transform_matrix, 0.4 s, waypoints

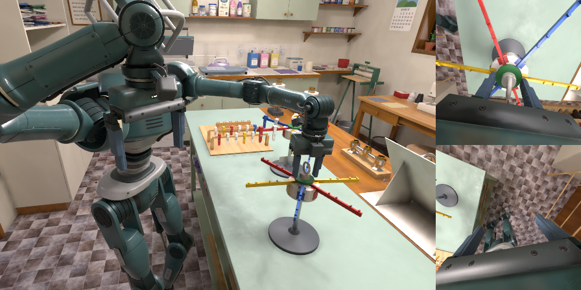R 331 -344 1290, -1 0 -100, -35 -94 0, 110. L 587 46 1093, -1 0 -100, 89 46 0, 52. Base. Camera 602 -693 1511, -34 83 -44, 92 39 3
right matrix: 0.936 -0.351 -0.007 0.331 -0.351 -0.936 0.002 -0.344 -0.007 0.000 -1.000 1.290; gripper: 0.110
left matrix: -0.463 0.887 -0.006 0.587 0.887 0.463 0.001 0.046 0.004 -0.005 -1.000 1.093; gripper: 0.052
base: 0.000 0.000 0.000

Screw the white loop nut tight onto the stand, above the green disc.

right matrix: 0.936 -0.351 -0.006 0.331 -0.351 -0.936 0.002 -0.344 -0.007 0.000 -1.000 1.290
left matrix: -0.504 0.864 -0.005 0.587 0.864 0.504 0.000 0.046 0.002 -0.005 -1.000 1.093
